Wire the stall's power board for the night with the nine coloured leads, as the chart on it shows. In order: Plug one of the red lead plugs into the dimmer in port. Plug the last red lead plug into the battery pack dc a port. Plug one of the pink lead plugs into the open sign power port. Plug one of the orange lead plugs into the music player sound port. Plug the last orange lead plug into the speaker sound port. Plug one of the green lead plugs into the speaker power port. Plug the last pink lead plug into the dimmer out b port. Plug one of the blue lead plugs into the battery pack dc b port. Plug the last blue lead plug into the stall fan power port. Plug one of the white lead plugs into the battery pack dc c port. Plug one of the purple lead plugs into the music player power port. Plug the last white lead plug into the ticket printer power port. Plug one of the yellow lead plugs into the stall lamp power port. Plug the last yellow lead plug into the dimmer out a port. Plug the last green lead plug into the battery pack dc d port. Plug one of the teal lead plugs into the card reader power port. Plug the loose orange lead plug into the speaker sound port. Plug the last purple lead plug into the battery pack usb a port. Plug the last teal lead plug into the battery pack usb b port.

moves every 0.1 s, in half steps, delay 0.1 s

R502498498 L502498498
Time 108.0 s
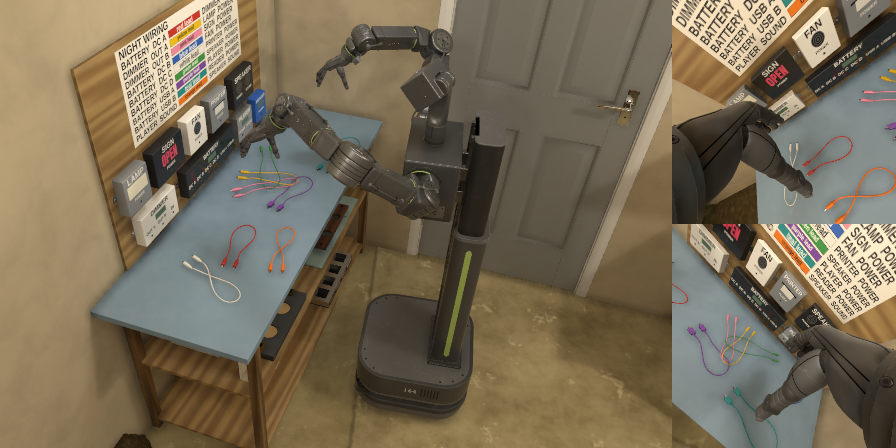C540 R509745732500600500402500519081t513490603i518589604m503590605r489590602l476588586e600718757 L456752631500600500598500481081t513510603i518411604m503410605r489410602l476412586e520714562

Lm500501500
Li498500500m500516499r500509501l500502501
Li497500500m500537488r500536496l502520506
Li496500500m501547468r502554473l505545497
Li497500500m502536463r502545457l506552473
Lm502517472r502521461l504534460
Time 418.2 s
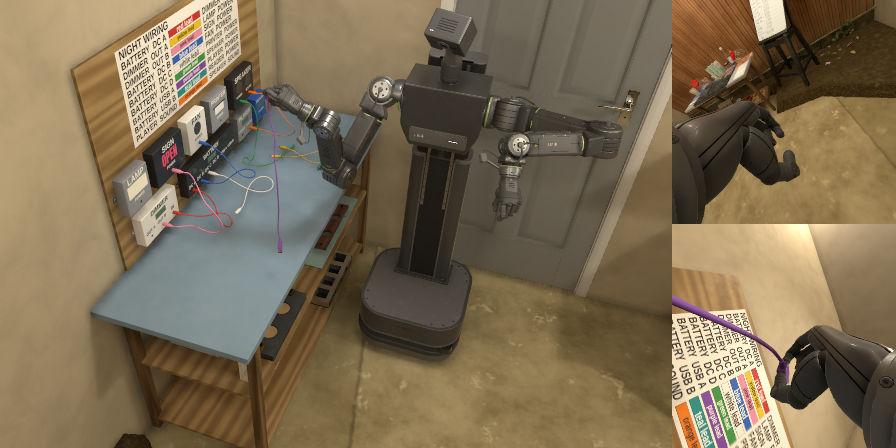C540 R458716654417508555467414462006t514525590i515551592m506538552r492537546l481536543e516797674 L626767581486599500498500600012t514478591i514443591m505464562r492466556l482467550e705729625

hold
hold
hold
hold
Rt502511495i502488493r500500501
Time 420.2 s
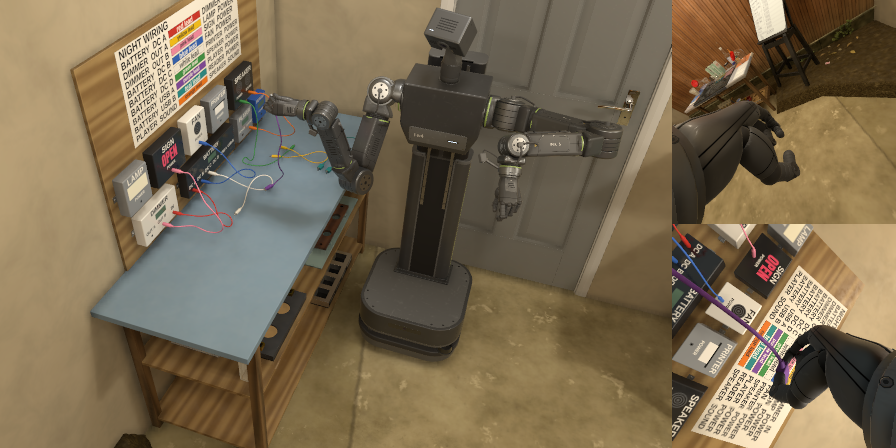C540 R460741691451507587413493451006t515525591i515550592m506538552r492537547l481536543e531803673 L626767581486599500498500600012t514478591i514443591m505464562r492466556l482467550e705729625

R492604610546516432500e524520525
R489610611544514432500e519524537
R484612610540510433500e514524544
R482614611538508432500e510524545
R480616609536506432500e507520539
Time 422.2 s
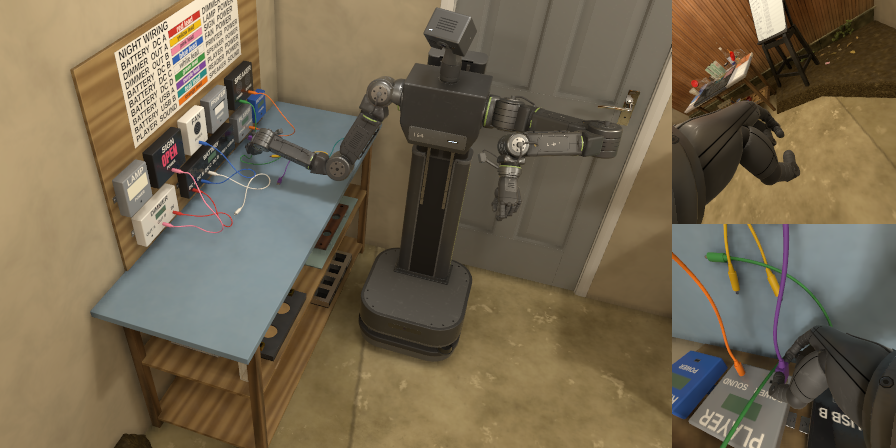C540 R431821763455499589499600500006t516525591i515550592m506538552r492537547l481536543e518808701 L625767581486599500498500600012t514478591i514443591m505464562r492466556l482467550e705729625

Rt502525484i505478484
Rt501521488i504481488m500501499r500500499l501500499
Rt500516491i503484491r500500498l500500499
Rt500514493i502486493r500500499
Ri503486492
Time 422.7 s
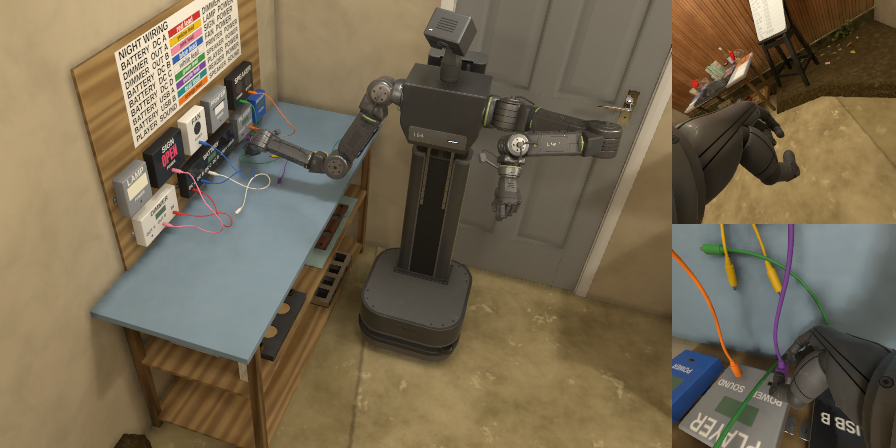C540 R429823764455500589500600500006t515526591i516550593m506538552r492537546l481536542e516808703 L625767581486599500498500600012t514478591i514443591m505464562r492466556l482467550e705729625

Rm500500501
hold
hold
R502500500
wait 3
R499498506
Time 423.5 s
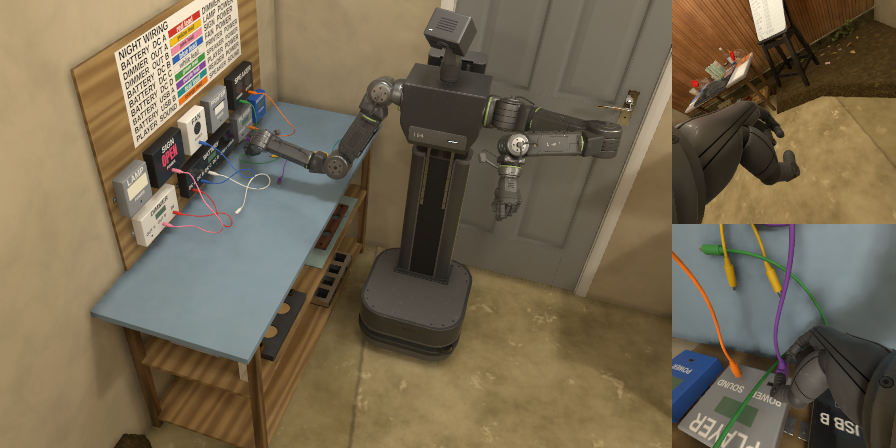C540 R429823764454500589500600500006t514525591i515550593m506539552r492537546l481536542e516808703 L625767581486599500498500600012t514478591i514443591m505464562r492466556l482467550e705729625

R499498515502500498500
R496498526
R495500534503498495500
R495500532
R498500525
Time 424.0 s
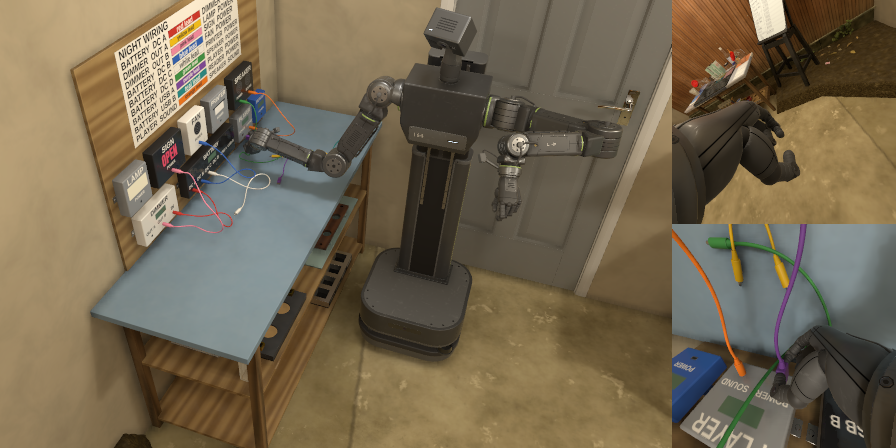C540 R428823768454500589502600501006t514525591i515550593m506539552r492537546l481536542e515807705 L625767581486599500498500600012t514478591i514443591m505464562r492466556l482467550e705729625

R495500515
R492498510
R492498508
R493498506
R495498503
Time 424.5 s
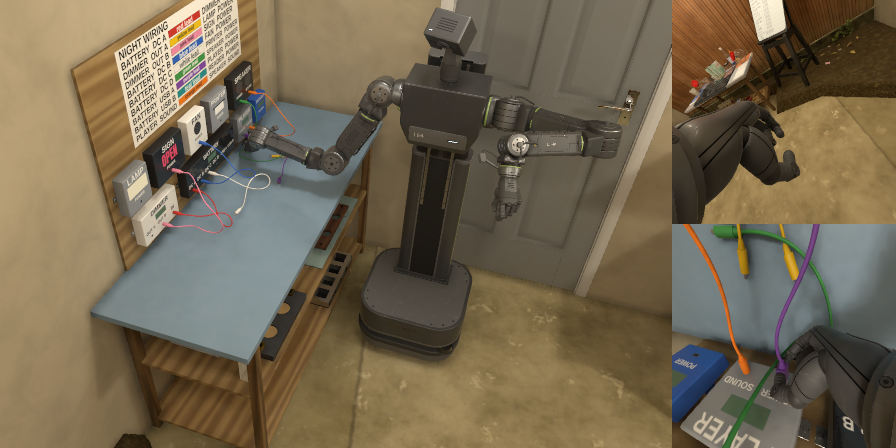C540 R427823771454500589502600502006t514525591i515550593m506539552r492537546l481536542e513807707 L625767581486599500498500600012t514478591i514443591m505464562r492466556l482467550e705729625

R497496503498500500500
R498498502500500500500
R498502502504500499500t502516492i503485491m500499500r500500501l501500501
R497500503500500500500t503518490i504483488
R495498503496500501500t503521488i504481486
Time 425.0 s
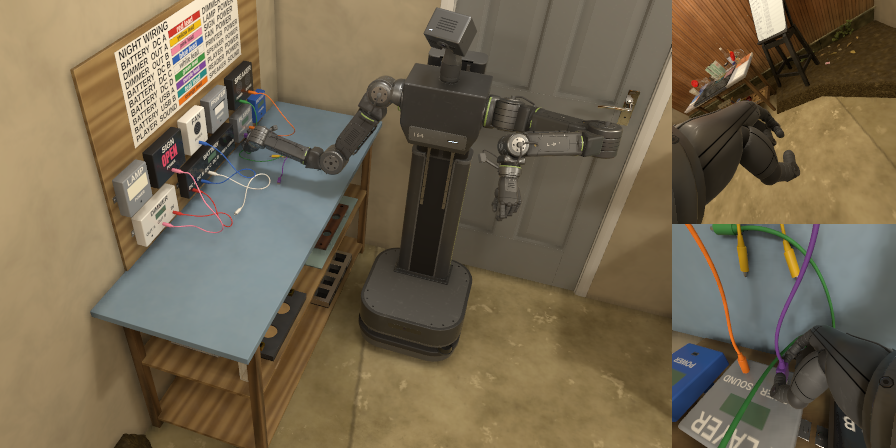C540 R426823771454499589503600502006t514525591i515550593m506538553r492537546l481536542e512806708 L625767581486599500498500600012t514478591i514443591m505464562r492466556l482467550e705729625

R495498503502500498500t503523486i504479484
R493500506509500494500t503525484i505477482
R495500505507500494500t504527482i505476480e492496500
R495500505500500498500
hold
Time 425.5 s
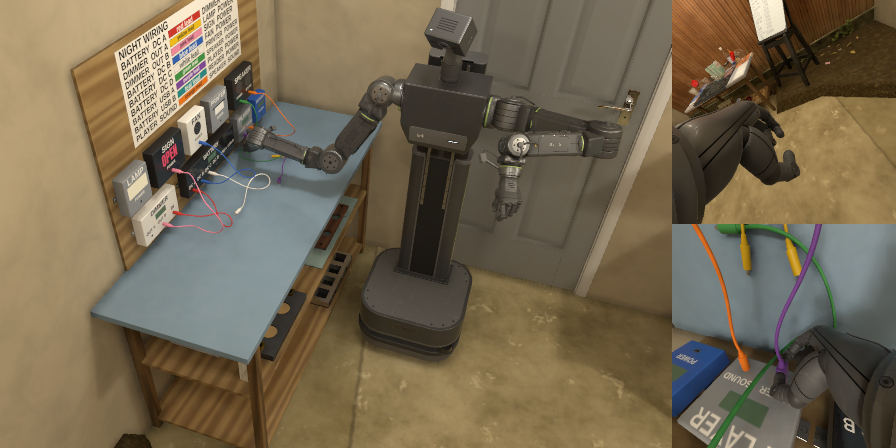C540 R426823771454498589505600504006t515526591i516550593m506538552r492537547l482536543e511806709 L626767581486599500498500600012t514478591i514443591m505464562r492466556l482467550e705729625

hold
hold
R498498502495500503500
R500498502491500506500
R500498502491500504500
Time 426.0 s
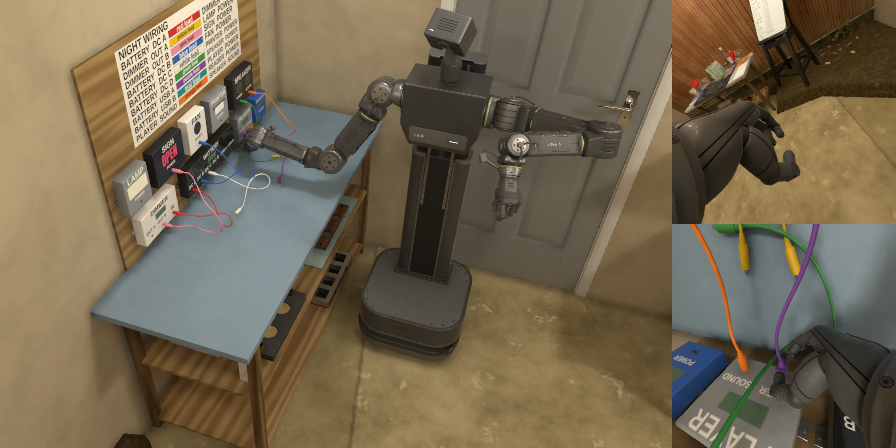C540 R425823771454500589504600502006t515526591i516550593m506538552r492537547l482536543e511806708 L626767581486599500498500600012t514478591i514443591m505464562r492466556l482467550e705729625

R498500502492500502500
R495500505496500499500
R493500506502500498500
R491500506503500495500
R487500507505500495500
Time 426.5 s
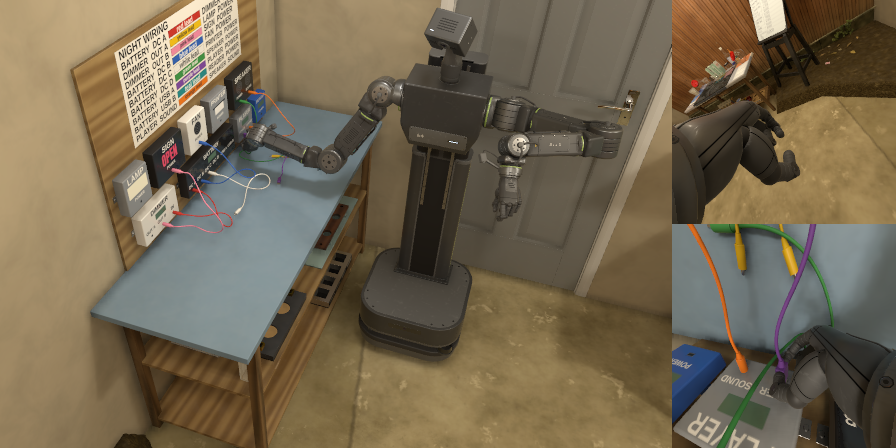C540 R425823771454503589504600499006t515526591i516550593m506538552r492537547l482536543e511805708 L626767581486599500498500600012t514478591i514443591m505464562r492466556l482467550e705729625

R486500509503500493500
R484500510
R484502510503500495500
R482502510507500494500
R486502509503500495500
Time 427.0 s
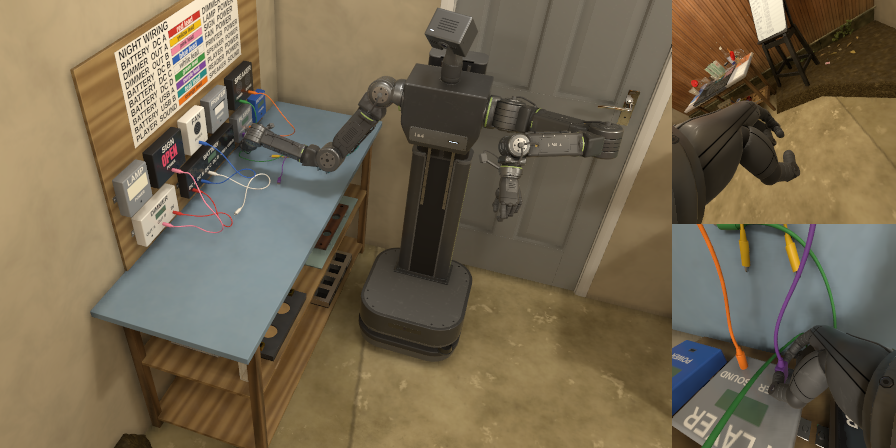C540 R424823772454503589508600501006t517526591i515550593m506538552r492537547l482536543e509804709 L626768581486599500498500600012t514478591i514443591m505464562r492466556l482467550e705729625

R484500510496498499500
R484500510496498501500
R482502510500500500500
R488502509
R494502508
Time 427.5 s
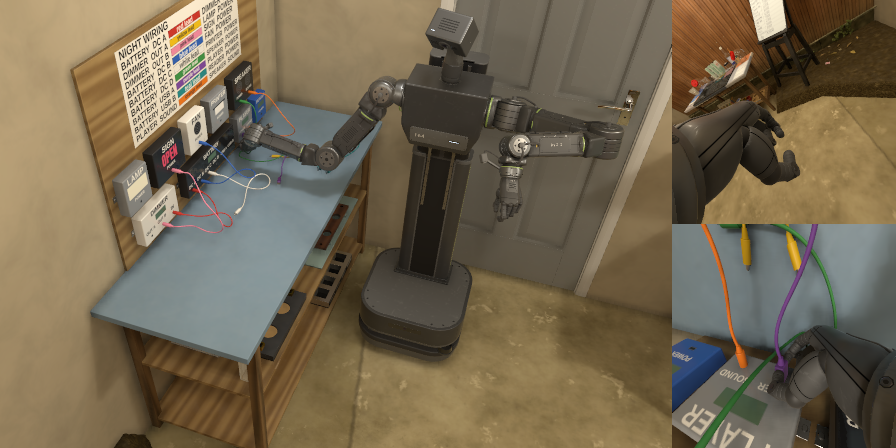C540 R423823772454503589509600501005t518526590i515551592m506538552r492537547l482536543e508804709 L626768581486599500498500600012t514478591i514443591m505464562r492466556l482467550e705729625

R497502505500500502500
R501502504499500504500
hold
R501500504
R501502504498500500500
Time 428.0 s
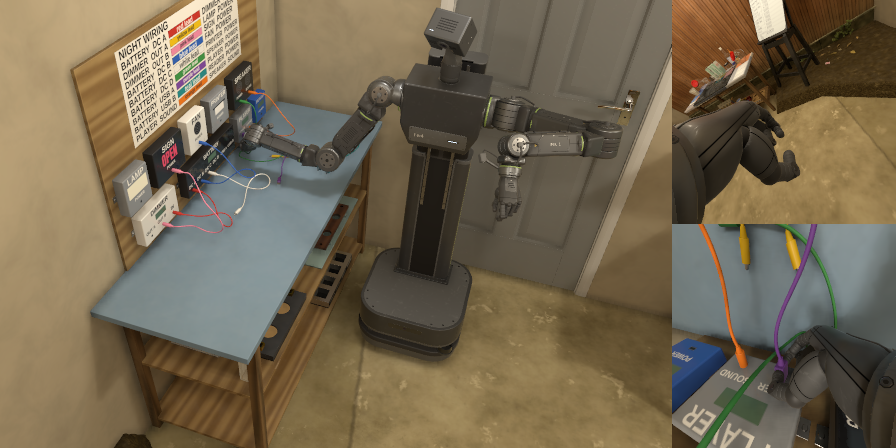C540 R423823772454502589507600502005t518526591i515550592m506538552r492537547l482536543e509804709 L625767581486599500498500600012t514478591i514443591m505464562r492466556l482467550e705729625

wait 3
Rt500515493i503486492
Rt501500500i500499500
Rt500499500i500501500
Rt500498500i500502500
Rt500498500i500503500
Rt500497500i500503500
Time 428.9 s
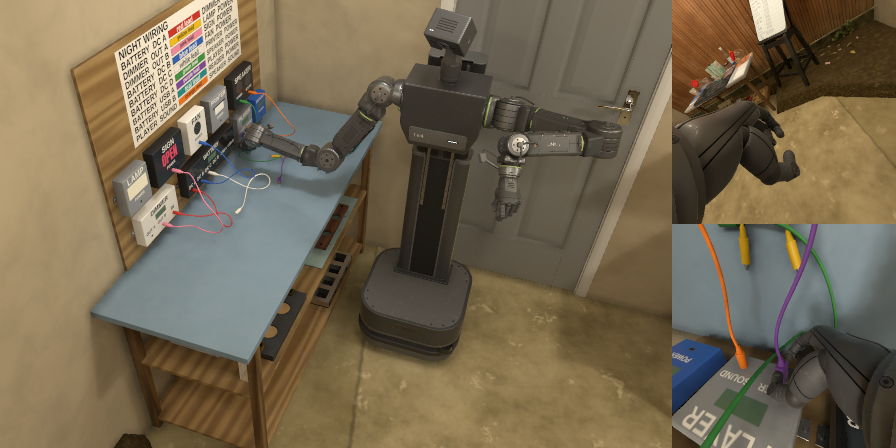C540 R423823772454502589507600501008t518524591i515552593m506538552r492537547l482536543e509804709 L625767581486599500498500600012t514478591i514443591m505464562r492466556l482467550e705729625

Rt498492499i499509499m500499504r500498502l500498502
Rt497490500i499509499m500500505r500499503l500499502
Rt497495500m500500506r500498505l500499503
Rt498500500i500502500m500500505r500499503
Rm499500504r500500502l501498503
